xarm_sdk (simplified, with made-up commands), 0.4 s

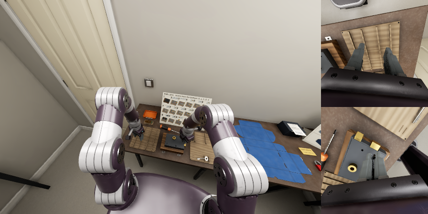R 435 -71 1010, 0 -1 -100, -76 -65 0, 8. L 379 261 1046, 0 0 -100, 33 94 0, 46. Base. Camera 23 19 1748, 69 15 -70, 22 -98 0
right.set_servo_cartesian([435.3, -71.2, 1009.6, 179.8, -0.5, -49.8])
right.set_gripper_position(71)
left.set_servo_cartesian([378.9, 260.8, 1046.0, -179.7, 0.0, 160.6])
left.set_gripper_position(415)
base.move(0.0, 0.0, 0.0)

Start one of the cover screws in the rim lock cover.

right.set_servo_cartesian([419.9, 20.3, 1009.0, 179.9, 0.1, -5.4])
right.set_gripper_position(4)
left.set_servo_cartesian([378.9, 261.3, 1045.9, -179.7, 0.0, 160.6])
